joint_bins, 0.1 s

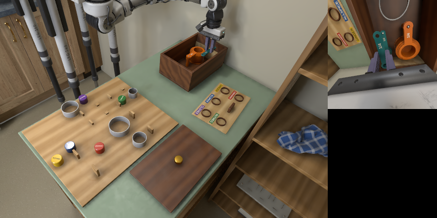R joints -86 97 78 99 83 95 80, 672 298 141, 10 -1 -99, -99 8 -10, 17. Torso joints 623. Base. Camera 1053 -613 770, -37 54 -76, 78 62 7

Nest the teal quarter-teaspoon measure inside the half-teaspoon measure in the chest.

126 123 133 130 133 123 129 33 128 128 128 128
